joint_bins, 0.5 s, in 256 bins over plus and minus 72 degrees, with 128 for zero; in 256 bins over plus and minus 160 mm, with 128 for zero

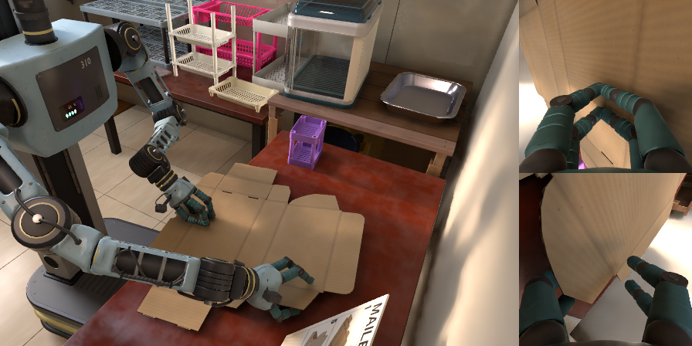R joints 59 24 -63 43 102 -34 -72, 723 -152 659, 60 54 -59, 18 62 76, 54, tips 18 -35 131, 19 35 131, -19 35 131, -19 -35 131. L joints 18 18 -68 113 -20 -86 69, 426 9 623, 73 0 -69, -69 0 -73, 0, tips 18 -1 128, 19 -9 132, -19 -8 132, -19 0 127. Torso joints 501. Base. Camera 796 -640 1352, -25 75 -61, 94 34 2

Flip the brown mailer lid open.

128 138 135 148 131 113 102 121 128 128 129 128 128 128 128 128 128 128 128 128 128 128 128 128 128 128 128 0 128 128 128 128 128 128 128 129 127 128 128 128 128 128 128 128
